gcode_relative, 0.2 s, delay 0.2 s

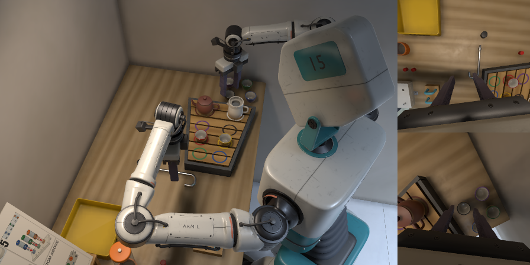R 545 -275 59, 0 0 -100, -17 -99 0, 59. L 404 191 148, 0 -1 -100, 64 -77 1, 56. Base. Camera -95 645 1159, 41 -47 -78, -76 -65 -1

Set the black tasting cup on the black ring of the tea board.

T1 G91 G1 X-0.3 Y-0.4 Z0.2
T2 G91 G1 X2.1 Y44.2 Z-2.6
